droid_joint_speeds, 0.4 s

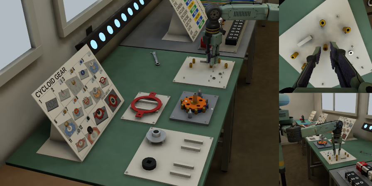R joints 106 95 -85 111 96 -93 -37, 520 -359 43, 0 -1 -100, -67 74 0, 25. Torso joints 569. Base. Camera 679 1383 912, 10 -85 -52, -99 -8 -6

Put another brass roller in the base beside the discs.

[0.00, -0.02, -0.03, 0.01, -0.03, 0.02, 0.00, 0.80, 0.000, 0.000, 0.000, 0.000]
